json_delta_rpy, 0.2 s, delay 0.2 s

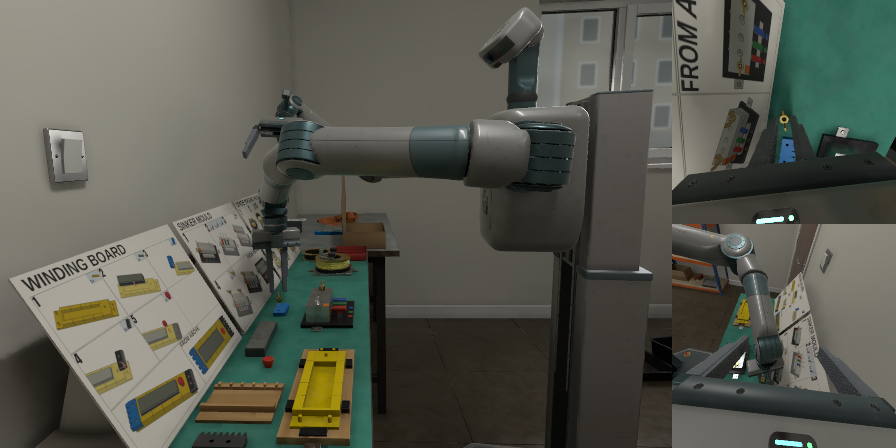R 701 -118 1193, 2 82 -57, 100 4 8, 128. L 670 -53 822, 0 0 -100, -90 -45 0, 24. Camera 269 1053 1181, 20 -97 -16, -98 -20 -3

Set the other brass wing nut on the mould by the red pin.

{"left": {"position": {"x": 0.0, "y": 0.5, "z": -11.8}, "rotation": {"roll": 0.0, "pitch": 0.0, "yaw": -0.5}}}
